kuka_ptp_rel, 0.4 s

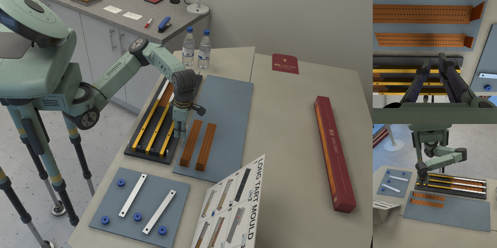R joints -48 115 70 107 59 100 -52, 632 -93 99, 0 0 -100, -25 -97 0, 17. Torso joints 605. Base. Camera 598 -910 933, 5 72 -69, 100 -1 5

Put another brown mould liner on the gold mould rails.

PTP_REL {A1 13.20, A2 1.22, A3 4.66, A4 -6.34, A5 1.32, A6 -1.29, A7 -5.53}
SET_torso({t1 -1.5})
